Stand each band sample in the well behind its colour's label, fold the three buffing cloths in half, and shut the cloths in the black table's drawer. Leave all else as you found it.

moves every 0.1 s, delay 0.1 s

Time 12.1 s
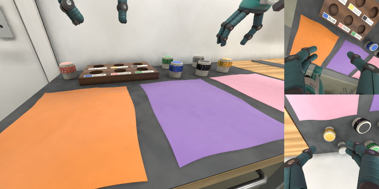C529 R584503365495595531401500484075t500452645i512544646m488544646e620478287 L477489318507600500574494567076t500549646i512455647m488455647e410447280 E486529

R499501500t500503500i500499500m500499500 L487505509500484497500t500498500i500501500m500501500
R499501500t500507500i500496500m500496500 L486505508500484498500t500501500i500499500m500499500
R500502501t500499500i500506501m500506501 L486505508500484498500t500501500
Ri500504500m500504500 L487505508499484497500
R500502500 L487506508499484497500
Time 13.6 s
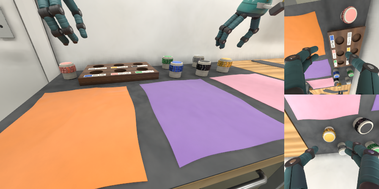C529 R584505366495595531401500483070t500456646i512543646m488543646e620479287 L455498332518598511491490599070t500545645i512458647m488458647e394453271 E486529

R500502501 L486506508500484497500
L487505508500484497500
R500502500 L487505508499484498500
L487505508500484498500
R500501501 L487505508500484497500
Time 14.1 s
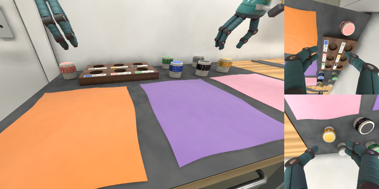C529 R584506366495595531401500483070t500456646i512543646m488543646e619479287 L447501336519597516461492592070t500545645i512458647m488458647e390455269 E486529

R499501501 L487505508500484497500
R499502501 L487505508500484497500
L487506508499484497500
R500501500 L487505508499484497500
R500502500 L487505508500484498500
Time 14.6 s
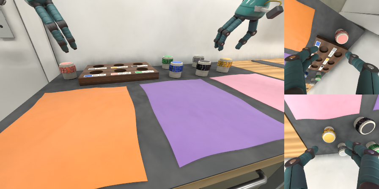C529 R584507367495595531401500483070t500456646i512543646m488543646e619479288 L440504341518596521435496575070t500545645i512458647m488458647e388457267 E486529

R500502501 L487505508500485498500
L488505507500486498500
L490504506500488498500
R500501500 L493503505500491498500
L496502503500495499500
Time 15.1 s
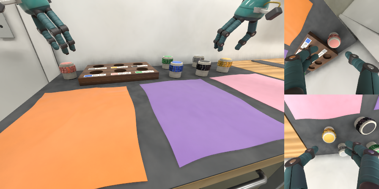C529 R584508367495595531401500483070t500456646i512543646m488543646e619480288 L433506345516595526417499555070t500545645i512458647m488458647e387458265 E486529

L498501501500498500500
hold
hold
hold
L500501500t500497500i500502500m500502500
L500504501t500487499i500509499m500509499
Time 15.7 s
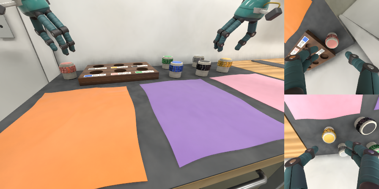C529 R584508367495595531401500483070t500456646i512543646m488543646e619480288 L432507345516595527414500551069t500545645i512458647m488458647e386458265 E486529

L500509501t500495500i500503500m500503500
L500512501t500485498i500512499m500512499
L501515501t500505500i500497500m500497500
L501517501
L500518500
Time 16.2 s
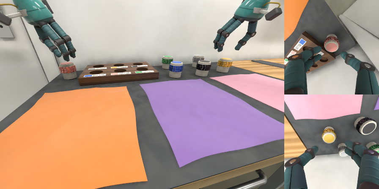C529 R584508367495595531401500483070t500456646i512543646m488543646e619480288 L432513346516595526414500551053t500535645i512465646m488465646e387461265 E486529

L500518500
L500517500
L500513500
L500510500
L500506500
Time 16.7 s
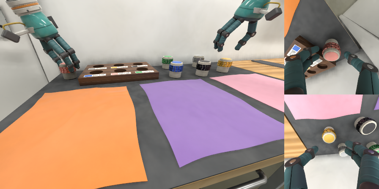C529 R584508367495595531401500483070t500456646i512543646m488543646e619480288 L432522346516595527414500551064t500541645i512460646m488460646e387465265 E486529

hold
L500500500
L500500500
hold
Lt500496500i500504500m500504500
Lt500495500i500505500m500505500
hold
Lt500495500i500505500m500505500
Lt500495500i500505500m500505500
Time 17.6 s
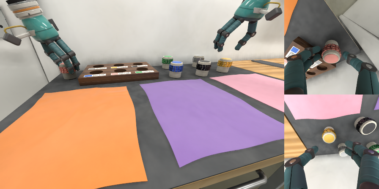C529 R584508367495595531401500483070t500456646i512543646m488543646e619480288 L432523346516595527414500551054t500536645i512465646m488465646e387466265 E486529

Li500505500m500505500
Lt500496500i500505500m500505500
Lt500496500i500505500m500505500
Lt500496500i500505500m500505500
Lt500501500i500499500m500505500
Lt500497500i500502500m500502500
Lt500492498i500506499m500505499
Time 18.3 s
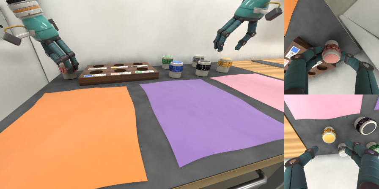C529 R584508367495595531401500483070t500456646i512543646m488543646e619480288 L432523346516595527414500551043t500532645i512470647m488472647e387466265 E486529

Lt500486497i500510498m500508498
Lm500509498
Lt500486497i500511498m500510498
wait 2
L500496500
L500491500
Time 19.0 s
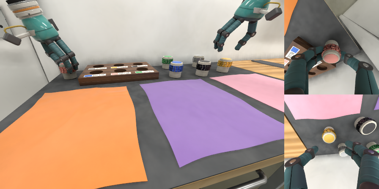C529 R584508367495595531401500483070t500456646i512543646m488543646e619480288 L432523346516595527414500551040t500530645i512472647m488472647e387466265 E486529

L500483500
L501476500
L509472500
L518474501
L527481501
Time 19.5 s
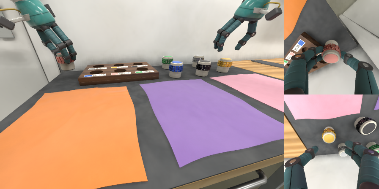C529 R584508367495595531401500483070t500456646i512543646m488543646e619480288 L434513346516595527414500551040t500529645i512472647m488472647e387461266 E486529

L533489501
L536496501
L536499501
L536500500
L536501499
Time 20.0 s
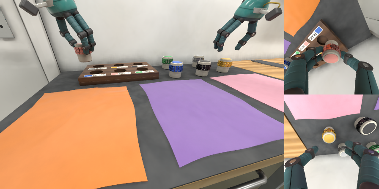C529 R584508367495595531401500483070t500456646i512543646m488543646e619480288 L453507347515595527414500551040t500529645i512472647m488472647e398459275 E486529

L537502499
L536502499
L532502498
L528502498
L520501499
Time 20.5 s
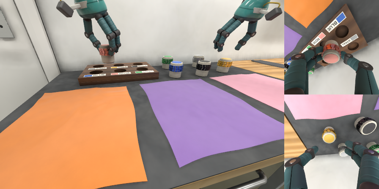C529 R584508367495595531401500483070t500456646i512543646m488543646e619480288 L470508346515595526414500551040t500529645i512472647m488472647e407460280 E486529

L512501500
hold
hold
hold
L501501500
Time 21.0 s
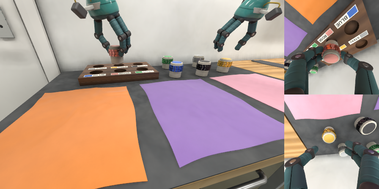C529 R584508367495595531401500483070t500456646i512543646m488543646e619480288 L476509346515595527414500551040t500529645i512472647m488472647e411460282 E486529

L502502501
L504504503
L505506504
L505508504500500499500
L504510504
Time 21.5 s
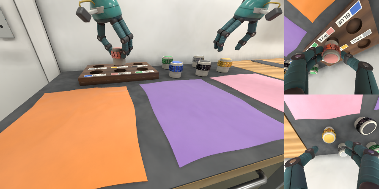C529 R584508367495595531401500483070t500456646i512543646m488543646e619480288 L478511348516595527414500551040t500529645i512472647m488472647e413461283 E486529

L503510503
L502509502
L501507501
L500504500
L500502500
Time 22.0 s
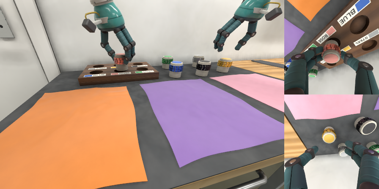C529 R584508367495595531401500483070t500456646i512543646m488543646e619480288 L479516349516595527414501551040t500529645i512472647m488472647e415464283 E486529

hold
hold
hold
L498499500
L497499500
L496500499500500501500
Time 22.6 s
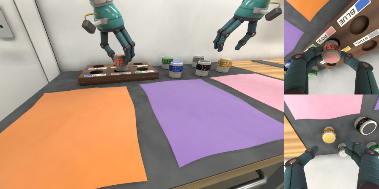C529 R584508367495595531401500483070t500456646i512543646m488543646e619480288 L479516349516595527414501551040t500529645i512472647m488472647e414464283 E486529

L496500499
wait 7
L500500500
L500501500
L500502501
L500504501
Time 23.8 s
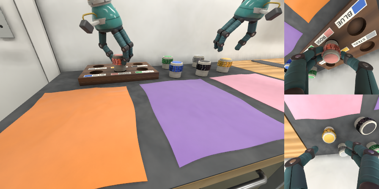C529 R584508367495595531401500483070t500456646i512543646m488543646e619480288 L478516349515595527414500551040t500529645i512472647m488472647e413464283 E486529

L500504500
L500504500
L500504500
L500504500
L500504500
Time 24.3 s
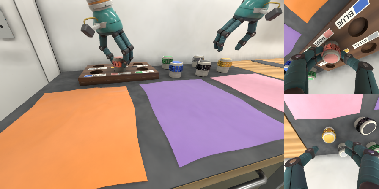C529 R584508367495595531401500483070t500456646i512543646m488543646e619480288 L478519349516595527414500551040t500529645i512472647m488472647e414465283 E486529

L500504500
L500504500
L500505499
L500500500
hold
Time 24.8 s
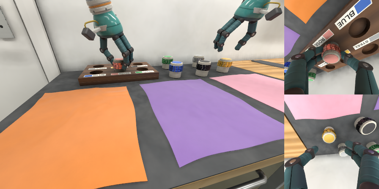C529 R584508367495595531401500483070t500456646i512543646m488543646e619480288 L478520349516595527414500551040t500530645i512472647m488472647e414466283 E486529

L500500500
hold
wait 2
Lt500488497i500510497
Lt500495499i500504499m500504499
Lt500501500i500499500m500499500
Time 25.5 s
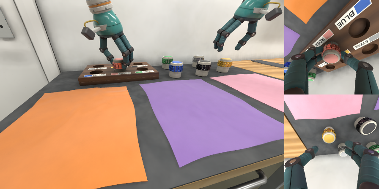C529 R584508367495595531401500483070t500456646i512543646m488543646e619480288 L478520349515595527414500551040t500530645i512472647m488472647e414466283 E486529

Lt500502500i500498500m500498500
Lt500503500i500497500m500497500
Lt500503500i500496500m500496500
Lt500509500i500491500m500490500
Lt500507500m500492500
hold
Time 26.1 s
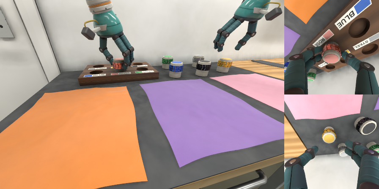C529 R584508367495595531401500483070t500456646i512543646m488543646e619480288 L478520349515595527414500551051t500535646i512467647m488467647e414466283 E486529

hold
hold
hold
L499496500
L499489500
L500479500
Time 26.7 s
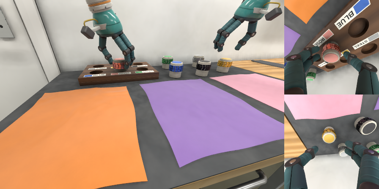C529 R584508367495595531401500483070t500456646i512543646m488543646e619480288 L477518349515595527414500551061t500540645i512461647m488462647e414465283 E486529

L499471498
L492470488
L483474477
L477481470
L475488467499501500500
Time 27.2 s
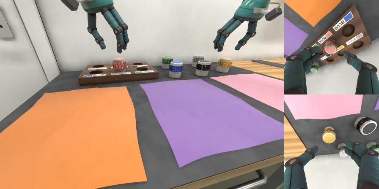C529 R584508367495595531401500483070t500456646i512543646m488543646e619480287 L473504342516595527414500551061t500540645i512461647m488462647e408459281 E486529

L473494466497504502500
L472496467496507504500
L471498467494509505500
L471499468494510505500
L470499469494510505500
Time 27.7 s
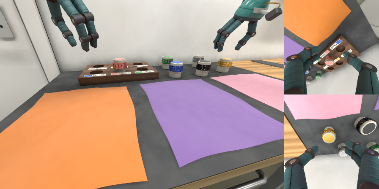C529 R584508367495595531401500483070t500456646i512543646m488543646e619480288 L458502324513597520420498560061t500540645i512461647m488462647e392456270 E486529

L470498469494510505500
L470499469494510505500
L469499470494510505500
L468499470495509505500e481490474
L469500471495509505500
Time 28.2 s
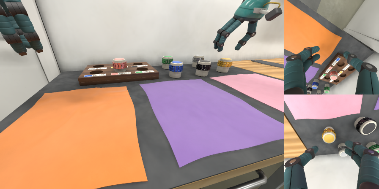C529 R584508367495595531401500483070t500456646i512543646m488543646e619480288 L441501306506599508433499574061t500540645i512461647m488462647e380453258 E486529

L472500474495508504500
L476500478495507503500
L483499485497505503500
L489500491498503502500
L495501496
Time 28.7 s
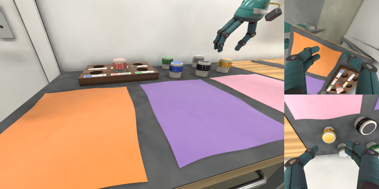C529 R584508367495595531401500483070t500456646i512543646m488543646e619480287 L428501294500600501443500582061t500540645i512461647m488462647e372450245 E486529

hold
L500500500
hold
Rt500503500i500497500m500497500
R501502500t500507500i500495500m500495500
R501505500t500503500i500498500m500498500
R502510499t500508499i500493500m500493500
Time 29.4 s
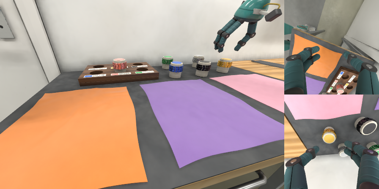C529 R584509367495595531401500483063t500460646i512540646m488540646e619480287 L427501294500600500443500582061t500540645i512461647m488462647e372450244 E486529

R503515499t500498500i500501500m500501500
R503519499500501500500i500501500m500501500
R501521499
R500520500
R500517500
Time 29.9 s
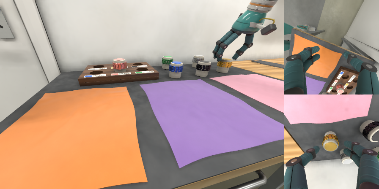C529 R585518367495595531401500484063t500459646i512539646m488539646e620483285 L427501294500600500443500582061t500540645i512461647m488462647e372450244 E486529

R500513500
R500508500
R500503500
hold
hold
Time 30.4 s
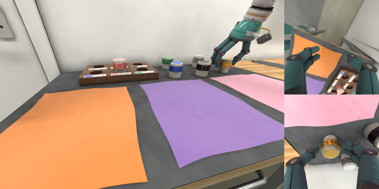C529 R585523367495595531401500484064t500459646i512539646m488539646e620486284 L427501294500600500443500582061t500540645i512461647m488462647e372450244 E486529

Rt500504500i500496500m500496500
Rt500505500i500495500m500495500
Rt500505500i500495500m500495500
Rt500505500i500495500m500495500
Rt500505500i500495500m500495500
Rt500505500i500495500m500495500
Rt500501500i500495500m500495500
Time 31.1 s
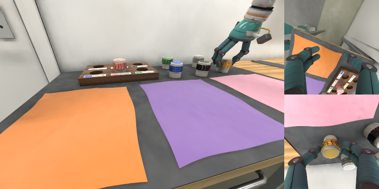C529 R585523367495595531401500484051t500465646i512533647m488533647e620486284 L427501294500600500443500582061t500540645i512461647m488462647e372450244 E486529

Rt500499500i500495500m500495500
Ri500495500m500495500
Ri500495500m500495500
Ri500495500m500495500
Ri500495500m500501500
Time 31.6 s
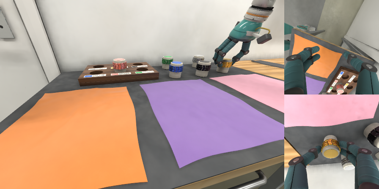C529 R585523367495595531401500484044t500465646i512526647m488527647e620486284 L427501294500600500443500582061t500540645i512461647m488462647e372450244 E486529

Rt500504499i500499499m500498499
Rt500510498i500496499m500495499
Rt500515497i500492498m500490498
Rt500515497i500490498
Ri500489497m500489497
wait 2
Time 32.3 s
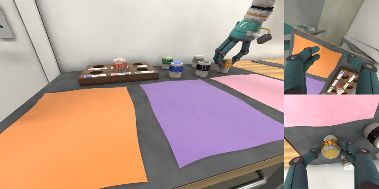C529 R585523367495595531401500484041t500467645i512525647m488525647e620486284 L427501294500600500443500582061t500540645i512461647m488462647e372450244 E486529

R500496500m500489497
R500489500
R500479500
R498471500
R490467500500499500500
R480468501500498500500
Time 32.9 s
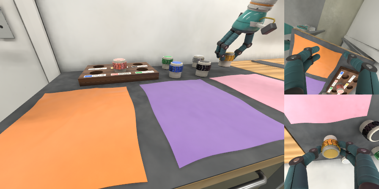C529 R585515367495595531401500484041t500467645i512525647m488525647e620482285 L427501294500600500443500582061t500540645i512461647m488462647e372450244 E486529

R468478501499497500500
R460488501499497500500e480504521
R457496501500497500500e478508520
R456499500500497501500e478506519
R456498500500497501500e481496517
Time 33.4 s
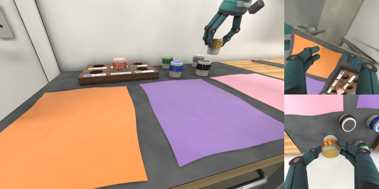C529 R564509369494595530402500480041t500467645i512525647m488525647e607485296 L423505297500600500444500583061t500540645i512461647m488462647e367454248 E486529

R456500500500497500500e479496517
R456499501500497500500
R457500501500497500500
R457499501500497500500e474498517
R457499500500497500500e475493516
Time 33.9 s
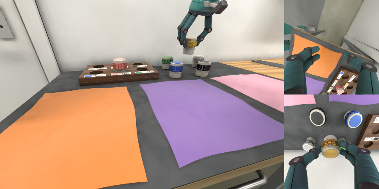C529 R544505368492595529403500474041t500467645i512525647m488525647e598481305 L427501294500600500443500582061t500540645i512461647m488462647e372450244 E486529

R457499500500497501500e472495515
R457499500
R456500500500498500500
R456499500500497500500
R457499501501497500500
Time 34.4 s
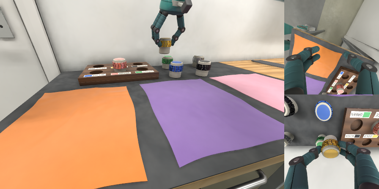C529 R520505368490595529405499470041t500467645i512525647m488525647e582479313 L427501294500600500443500582061t500540645i512461647m488462647e372450244 E486529

R458500501501497500500
R457499500500497500500
R456499500500497501500
R456499500
R457500500500498500500
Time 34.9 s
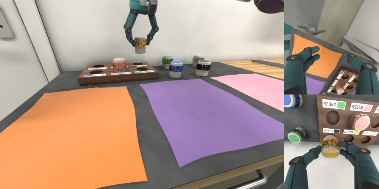C529 R494505369488595529407499464041t500467645i512525647m488525647e558476317 L427501294500600500443500582061t500540645i512461647m488462647e372450244 E486529

R458503500500497500500
R460509500
R472517500
R485523500
R495521500
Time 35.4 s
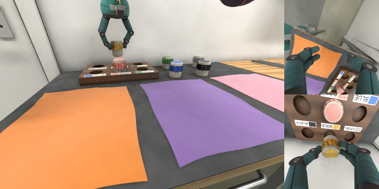C529 R475508369488595528408500462041t500467645i512525647m488525647e543475316 L427501294500600500443500582061t500540645i512461647m488462647e372450244 E486529

R499514500
R500505500
hold
R500500500
hold
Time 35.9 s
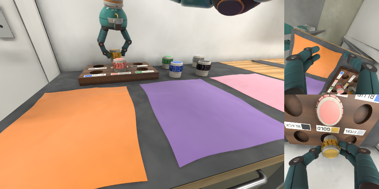C529 R474515369488595528408499462041t500467645i512525647m488525647e543478316 L427501294500600500443500582061t500540645i512461647m488462647e372450244 E486529

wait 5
R501500500
R502500501
R503501502
R504502502
R504502502
R503501502
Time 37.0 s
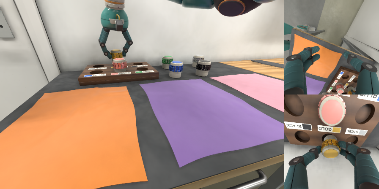C529 R475516369488595528408499462041t500467645i512525647m488525647e543479316 L427501294500600500443500582061t500540645i512461647m488462647e372450244 E486529

R503501502
R503502501
hold
R500502500
R499503500
